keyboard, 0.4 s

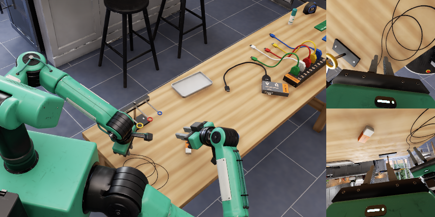R 118 1010 848, -59 57 57, -70 1 -72, 33. L -84 1084 819, 9 96 25, -32 27 -91, 17. Base. Camera 1119, 3 72 69, 100 -4 0

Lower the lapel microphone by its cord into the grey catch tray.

L> f8 w3 e1
